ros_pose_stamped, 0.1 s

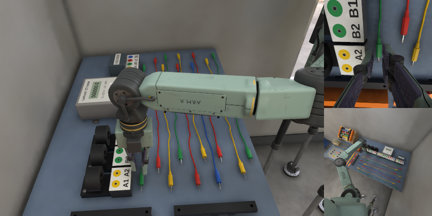R 854 -17 66, 6 5 -100, -93 37 -4, 15. Base. Camera 924 365 617, -27 -69 -68, -91 41 -6
pose: {position: {x: 0.8544, y: -0.0173, z: 0.0657}, orientation: {x: -0.562, y: 0.826, z: 0.006, w: 0.040}}
gripper: {position: 0.0149}
base: {forward: 0.0000, left: 0.0000, turn_left: 0.000}

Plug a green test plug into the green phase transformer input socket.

pose: {position: {x: 0.8544, y: -0.0173, z: 0.0517}, orientation: {x: -0.562, y: 0.826, z: -0.003, w: 0.042}}
base: {forward: -0.0001, left: 0.0002, turn_left: 0.000}
